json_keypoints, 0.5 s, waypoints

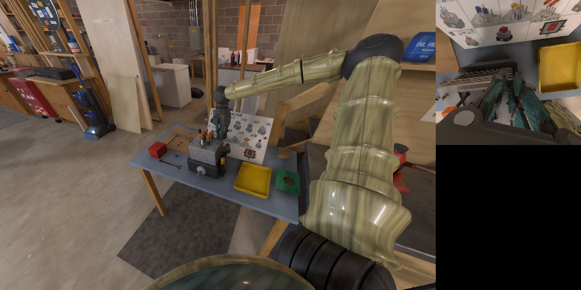R 686 -424 219, 0 -1 -100, -98 -20 0, 12. Base. Head -32 38. Camera 123 -46 684, 67 -42 -62, -53 -85 0
{"arm": {"points": [686.0, -423.9, 338.9, 701.4, -421.2, 218.8, 669.9, -427.8, 219.0]}, "base": [0.0, 0.0, 0.000], "head": [-0.560, 0.663]}

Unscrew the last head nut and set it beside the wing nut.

{"arm": {"points": [691.5, -419.7, 412.7, 705.8, -415.8, 292.7, 677.3, -422.4, 292.6]}, "head": [-0.557, 0.662]}
